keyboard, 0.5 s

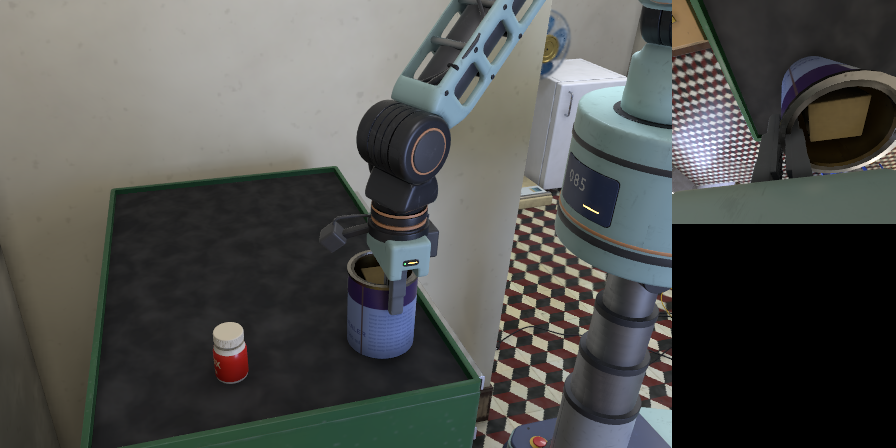R 72 468 620, 0 100 0, -26 0 97, 4. Camera 535, 0 48 88, 100 0 0

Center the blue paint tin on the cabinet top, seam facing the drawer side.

> a2 r11 w3 q2 x4
